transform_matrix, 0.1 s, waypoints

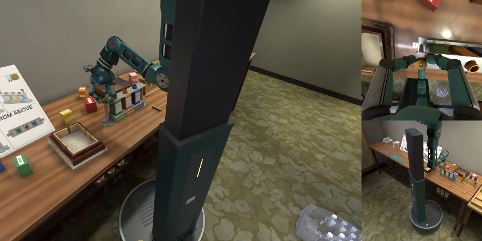R 316 171 137, 0 0 -100, -3 -100 0, 27, tips 0 -24 152, 18 10 151, -18 10 152. Base. Camera -463 367 634, 61 -51 -61, -57 -82 12
matrix: 0.999 -0.035 0.004 0.316 -0.035 -0.999 0.004 0.171 0.004 -0.004 -1.000 0.137; gripper: 0.027; thumb: 0.000 -0.024 0.152; index: 0.018 0.010 0.151; middle: -0.018 0.010 0.152
base: 0.000 0.000 0.000

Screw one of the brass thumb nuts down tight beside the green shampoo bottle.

matrix: 0.886 0.463 0.005 0.317 0.463 -0.886 0.008 0.171 0.009 -0.005 -1.000 0.137; gripper: 0.020; thumb: 0.000 -0.020 0.152; index: 0.016 0.009 0.152; middle: -0.015 0.008 0.152
